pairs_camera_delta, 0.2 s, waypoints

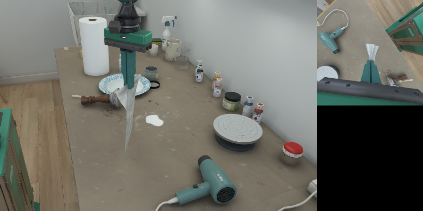R -90 -66 846, -4 86 51, -90 -25 35, 2. Camera 1400, 4 -86 -51

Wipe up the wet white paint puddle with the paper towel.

position x=+12 y=-31 z=+27 rotation rx=-0.3 ry=+7.7 rz=+4.7 grip=-2
